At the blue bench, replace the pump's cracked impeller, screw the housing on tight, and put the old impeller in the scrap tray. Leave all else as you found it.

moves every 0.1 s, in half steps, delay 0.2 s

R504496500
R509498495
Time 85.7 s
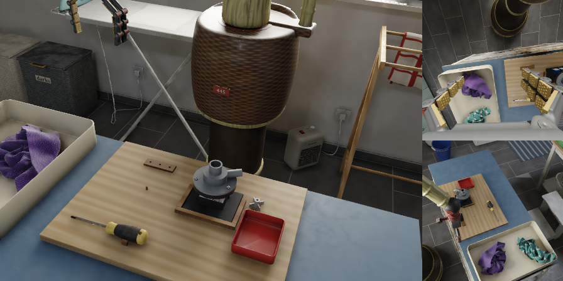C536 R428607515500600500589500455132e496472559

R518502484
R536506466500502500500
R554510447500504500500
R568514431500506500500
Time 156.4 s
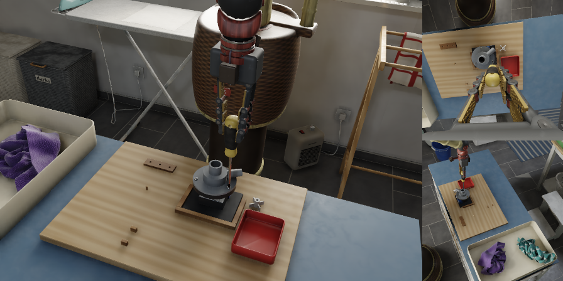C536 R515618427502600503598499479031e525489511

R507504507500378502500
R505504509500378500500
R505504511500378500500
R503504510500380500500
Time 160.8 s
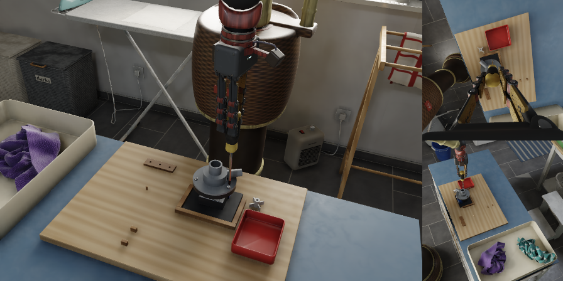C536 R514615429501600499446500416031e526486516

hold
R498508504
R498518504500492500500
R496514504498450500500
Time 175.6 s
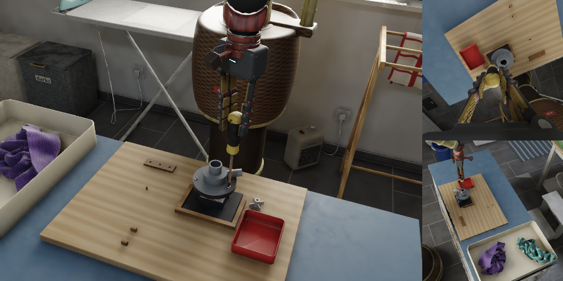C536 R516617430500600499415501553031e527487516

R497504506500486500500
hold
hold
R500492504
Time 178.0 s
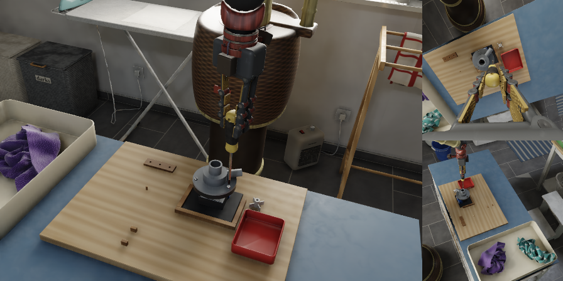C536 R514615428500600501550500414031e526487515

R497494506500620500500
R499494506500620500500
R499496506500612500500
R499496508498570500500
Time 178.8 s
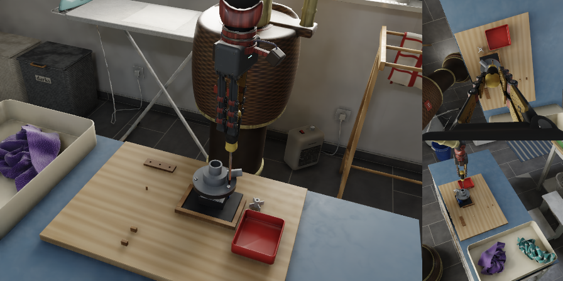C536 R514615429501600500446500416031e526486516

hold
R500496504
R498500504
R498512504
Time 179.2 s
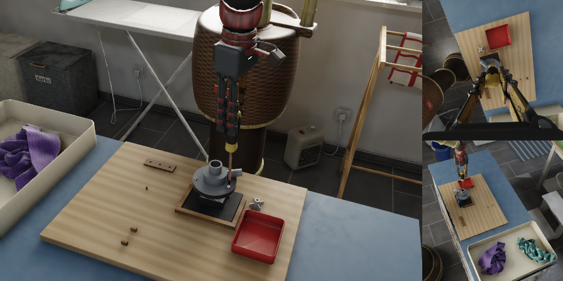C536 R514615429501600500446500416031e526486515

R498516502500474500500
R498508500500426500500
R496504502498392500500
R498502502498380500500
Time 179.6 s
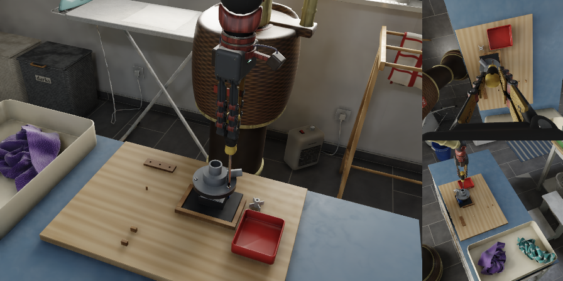C536 R514617429501600500479501402031e525487514

R498502502498380500500
R500502498500380500500
R502502498500378500500
R506502501500378502500
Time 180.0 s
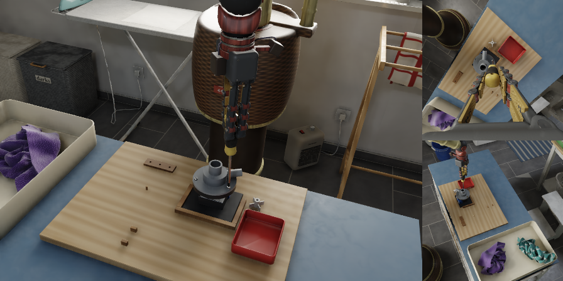C536 R514617428501600501563500422031e525488513

R504502502498380500500
R506502503500380500500
R506502503500378500500
R508502505500378500500
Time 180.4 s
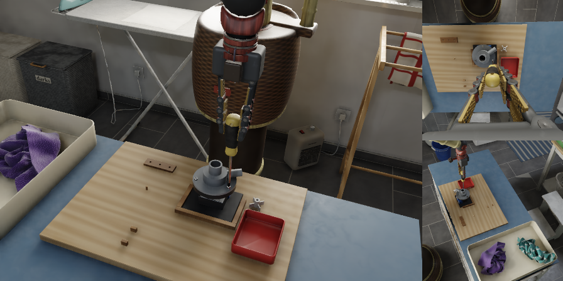C536 R515617427500600501599500489031e526488513

R507502507500380500500
R507502509500380500500
R505502511500378500500
R501502512500378498500
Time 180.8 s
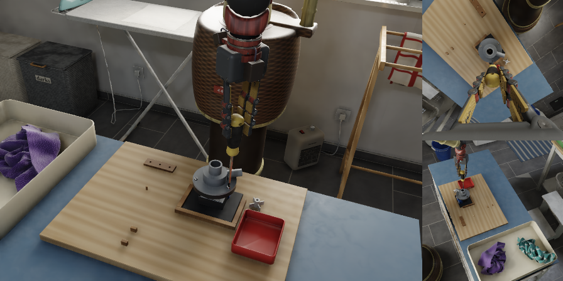C536 R517617428499600500562500579031e527488513

R499502512500380498500
R501502514500380500500
R503502514500378502500
R501502514500378502500
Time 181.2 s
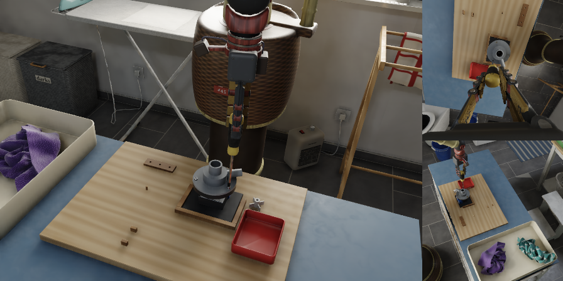C536 R517617429500600499488501599031e527487515

R495502510502380500500
R493502507502380500500
R493502505502406500500
R495504508500454500500
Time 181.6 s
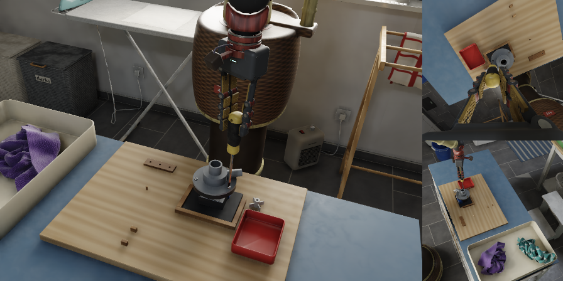C536 R516617430500600499415501553031e527486515

hold
R501504506500498502500
hold
hold
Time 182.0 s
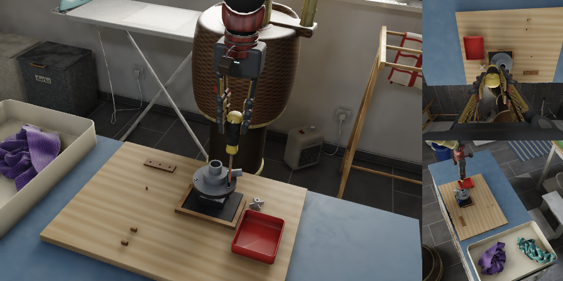C536 R516617430500600499406501534031e526486516

R498492504
R496482502502508498500
R498480500502550498500
R502486502500594500500
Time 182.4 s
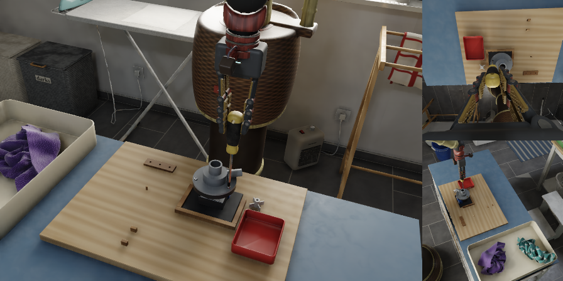C536 R515616430501600500407501536031e526486516

R506494503500614502500
R506494501500618502500
R500496498500620500500
R498496496500620500500
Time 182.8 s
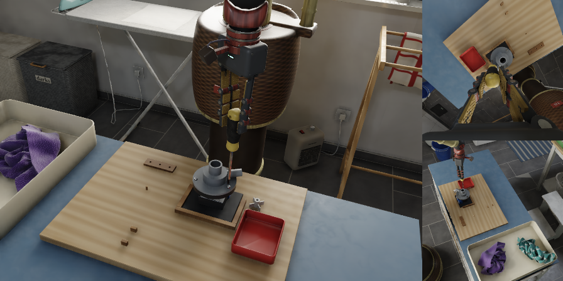C536 R516615429500600500460500591031e527486516

R498496498500620500500
R498496500500620500500
R496496502500618500500
R496496502500618500500
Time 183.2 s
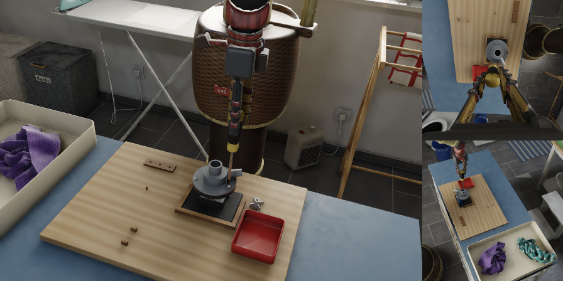C536 R516615428500600500547500588031e527486515

R496496500500620500500
R494496501500620500500
R494496501500620500500
R496496504500620500500
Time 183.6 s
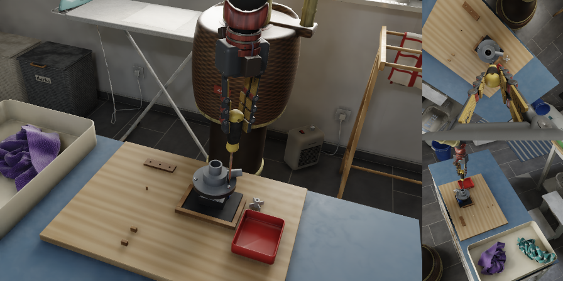C536 R515615428500600501598500519031e527487514

R495496506500620500500
R495496506500620500500
R495496506500620500500
R495496508500620500500
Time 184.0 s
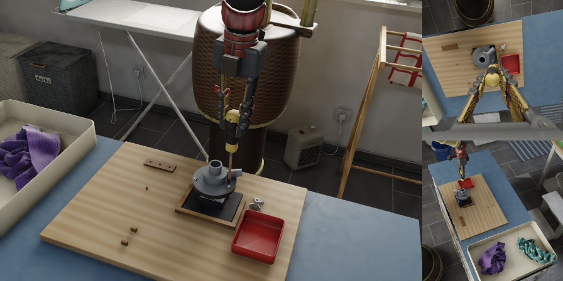C536 R515615428500600501576500435031e526487514

R497496508500620500500
R497496508500618500500
R499496508500618500500
R499496508500612500500
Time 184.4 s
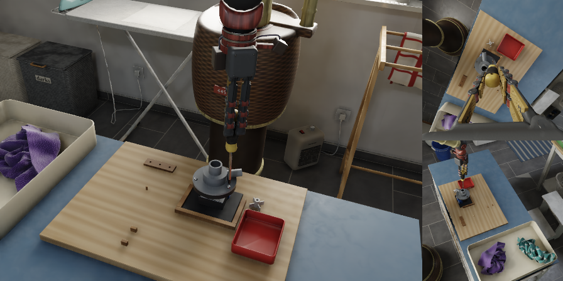C536 R514615429501600501497501400031e526487515

R499496506500570500500
R500496504500526500500
hold
Re501498486
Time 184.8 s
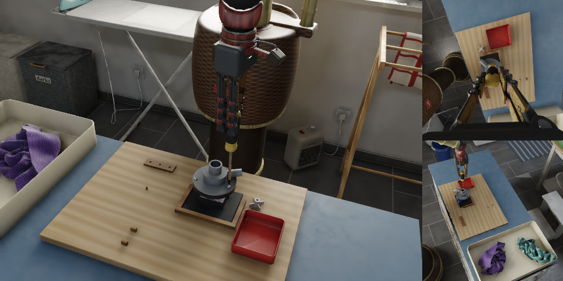C536 R514615429501600500446501416031e526486515

hold
hold
R498506504
R498516502500492500500
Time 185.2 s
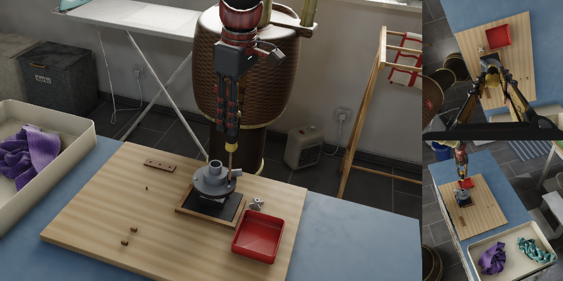C536 R514615429501600500446501416031e526486515

R496514500500450500500
R496504500500406500500
R496502502498384500500
R500502502498380502500
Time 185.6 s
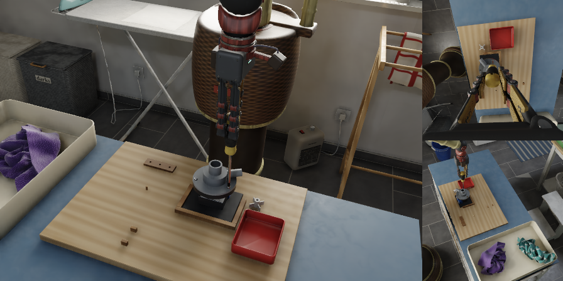C536 R514617428501600501479501402031e525487513

R502502502498380502500
R504502500500380502500
R502502500500378500500
R504502500500378500500
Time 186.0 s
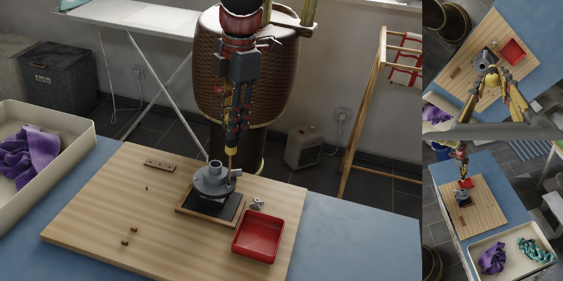C536 R514617428500600500563500422031e526488513

R504502502500380500500
R503502506498380500500
R505502509498380500500
R509502507500378502500
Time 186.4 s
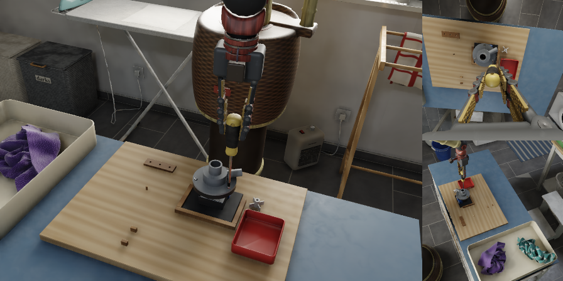C536 R515617427500600500600500501031e526488513

R507502509500378502500
R503502510500380500500
R499502510500380498500
R503502508502378500500
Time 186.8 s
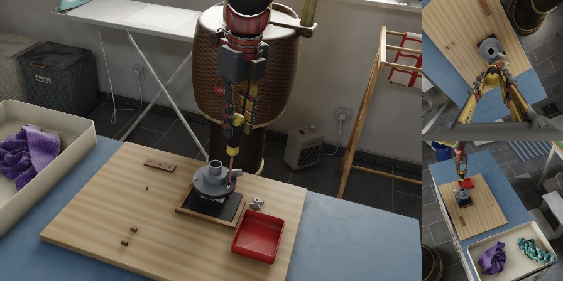C536 R516617428500600499562501579031e527487514

R503502510502378502500
R499502512500380500500
R499502514500380500500
R497502512500380500500
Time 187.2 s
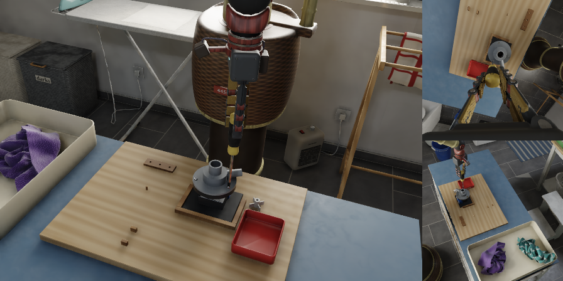C536 R516617429500600499477501597031e527487515

R495502508502378500500
R493502505502388500500
R495504508500430500500
R499504506500474502500
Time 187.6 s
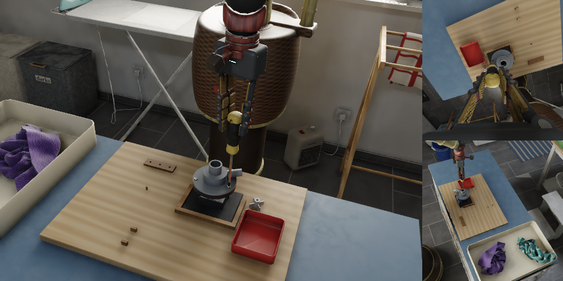C536 R516617430501600500411501545031e526487515

R501504506500494502500
hold
hold
R498492504
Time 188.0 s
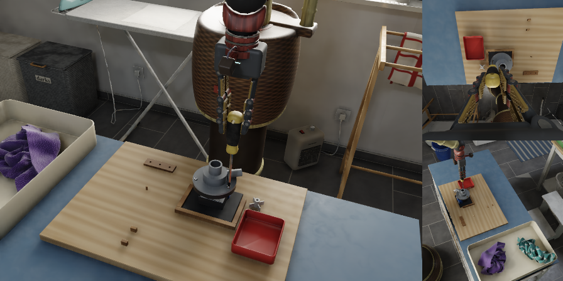C536 R516617430500600500406500534031e526486515

R498482504500508500500
R500480504500550500500
R504486504500594500500
R504492502500616500500
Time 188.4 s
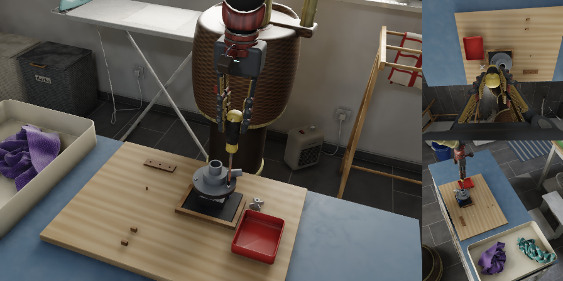C536 R515615430500600500412501548031e526485516

R502496500500620500500
R501496494502618500500
R500496498500618500500
R498496498500620500500
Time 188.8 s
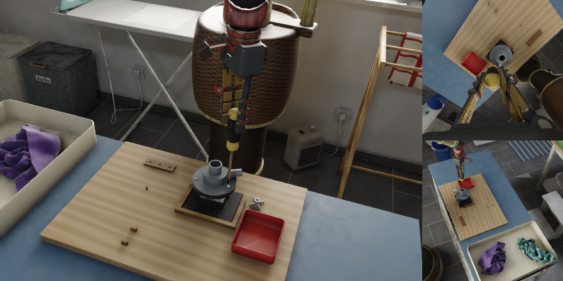C536 R516615429500600500481500598031e527486515

R498496500500620500500
R496496500500620500500
R496496502500620500500
R496496502500620500500
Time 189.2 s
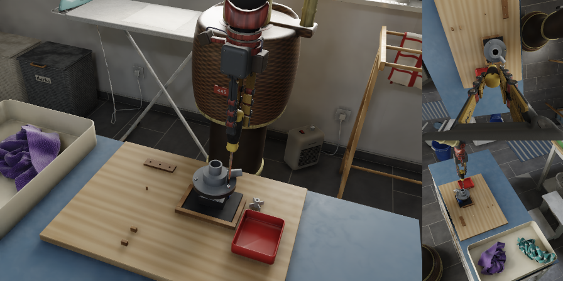C536 R516615428500600500565500576031e527486515

R496496502500620500500
R496496502500620500500
R496496504500618500500
R494496503500618500500
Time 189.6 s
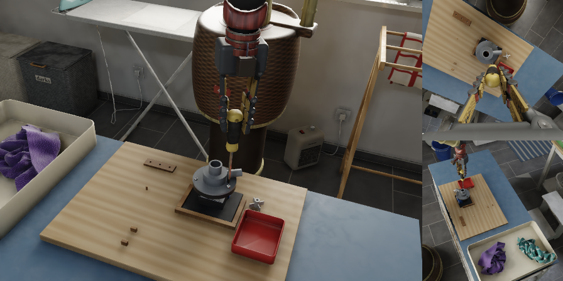C536 R515615428500600500600500496031e526487514

R495496506500620500500
R495496506500620500500
R495496508500620500500
R497496508500620500500
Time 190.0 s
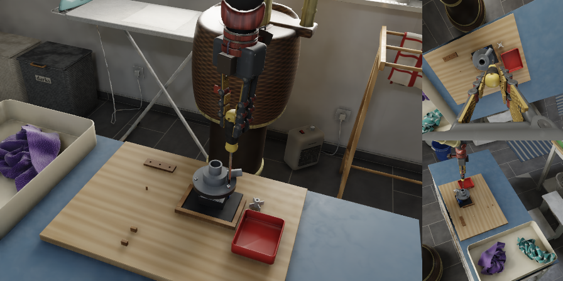C536 R514615428500600501560500420031e526487515

R497496508500620500500
R499496508500620500500
R499496506500612500500
R499496506500570500500
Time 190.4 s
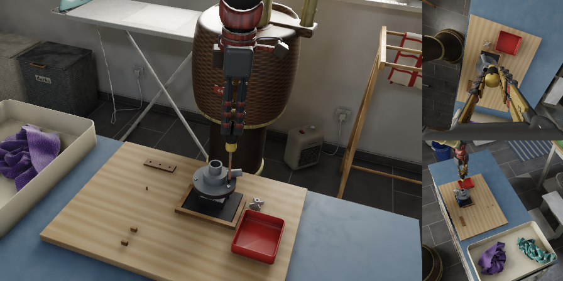C536 R514615429501600501474501403031e526486515

Re501498488
hold
R500496502500500500500
hold
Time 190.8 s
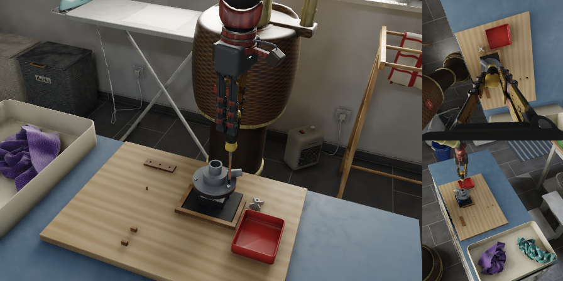C536 R514615429501600500446501416031e526486515

R498496502
R498506502
R497516506498492500500
R498512504498452500500
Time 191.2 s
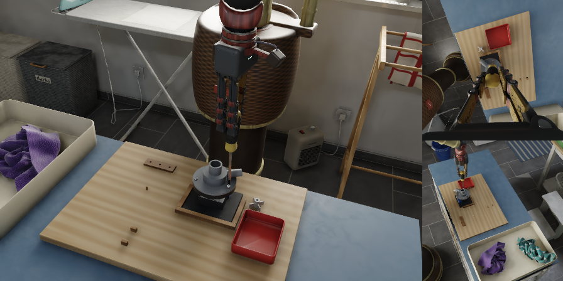C536 R514616429501600501446501416031e526486515

R496504500500406500500
R500502500500384502500
R502502500500380502500
R500502500500380500500
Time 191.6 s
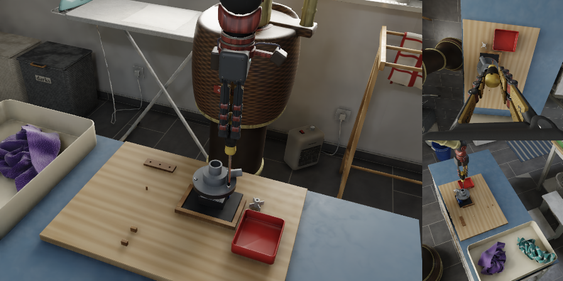C536 R514617428500600500512500401031e525487514

R500502500500380500500
R502502504498380500500
R504502504498378500500
R504502502500378500500
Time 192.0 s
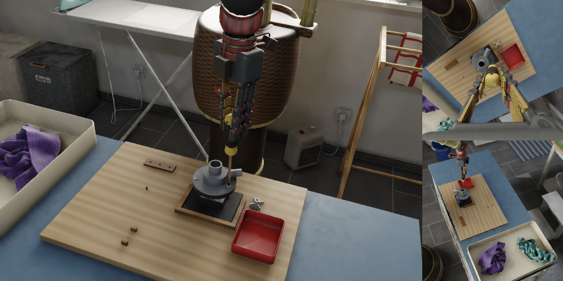C536 R514617428501600500585499447031e526487513

R508502505500380502500
R508502505500380502500
R505502507500378500500
R505502509500378500500
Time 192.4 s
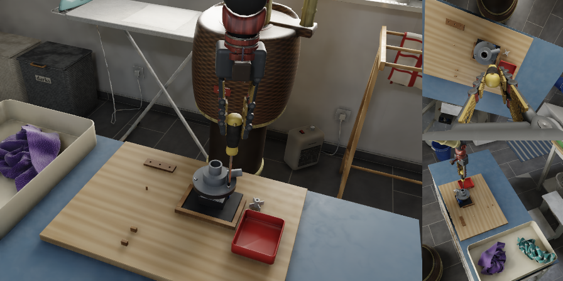C536 R516617427500600500597500523031e527487513

R503502510500380500500
R503502510500380500500
R501502512500380500500
R501502512500380500500
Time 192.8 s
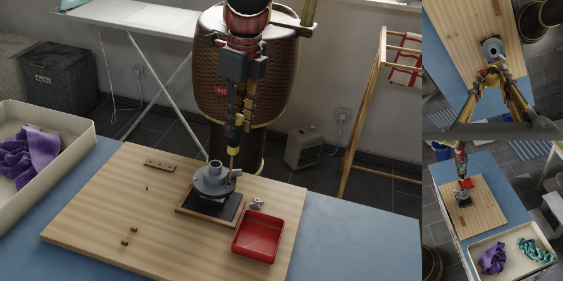C536 R516617428500600500543500590031e527487514

R499502512500378500500
R497502512500378500500
R495502512500380500500
R497502508502380502500
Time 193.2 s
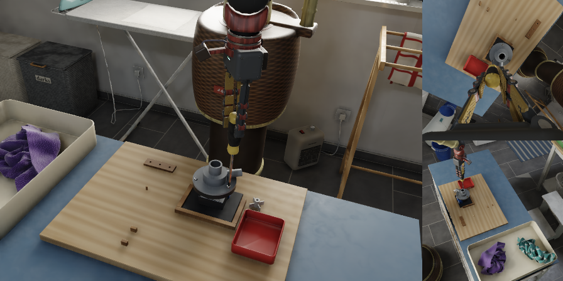C536 R516617429500600499456501590031e527486515

R497502506502388502500
R495502508500428500500
hold
R497502506500496500500
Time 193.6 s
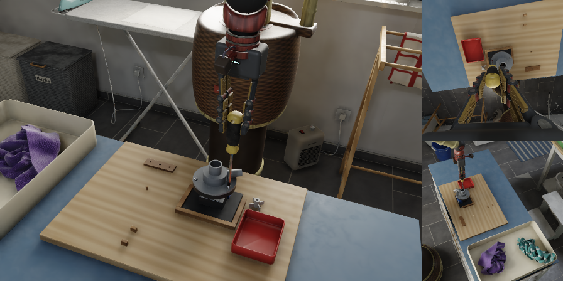C536 R515617430501600499406501534031e526486515

hold
hold
R500492504
R499482506
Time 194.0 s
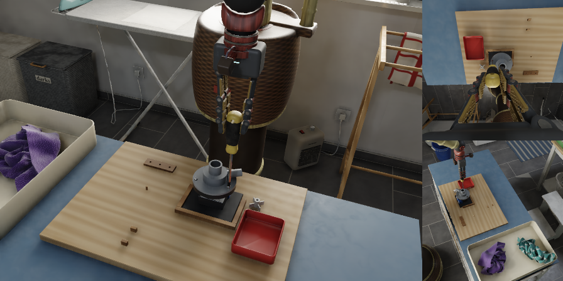C536 R515617430501600500406501534031e526486515

R498470504500508500500
R498466502500522500500
R494474497500558500500
R491484491502592500500
